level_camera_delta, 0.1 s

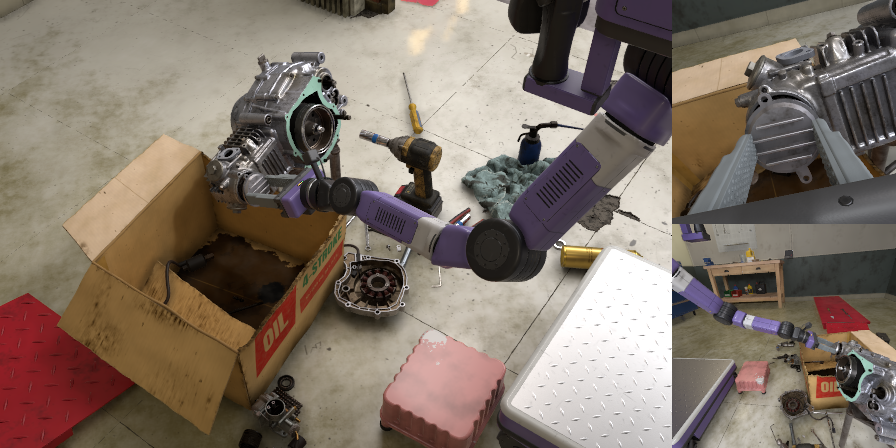R -194 1136 1185, -75 40 52, 57 0 82, 54. Camera 1481, -2 72 69, 100 3 0

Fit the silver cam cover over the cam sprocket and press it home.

R493503505500500500490
